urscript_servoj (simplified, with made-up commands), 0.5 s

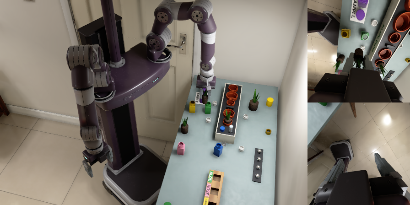R joints 42 24 18 118 0 20 -42, 300 -405 1053, 0 0 -100, 0 -100 0, 94. L joints 22 17 49 112 1 3 102, 299 284 974, 1 0 -100, 82 57 1, 31. Torso joints 855. Base. Camera 1060 -754 2210, -53 47 -71, 70 72 -5
right: servoj([0.7346, 0.4102, 0.3218, 2.0554, 0.0005, 0.3557, -0.7353])
right: rq_move(0)
left: servoj([0.3806, 0.2884, 0.8476, 1.9462, 0.0137, 0.0498, 1.7851])
left: rq_move(172)
set_torso([0.855])
set_base([0.000, 0.000, 0.0000])

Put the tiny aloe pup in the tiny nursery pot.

right: servoj([0.7342, 0.4101, 0.3213, 2.0560, -0.0010, 0.3552, -0.7333])
left: servoj([0.4998, 0.3776, 0.7640, 1.8050, -0.0017, 0.1845, 1.6509])
left: rq_move(178)
set_base([0.000, 0.000, -0.0001])
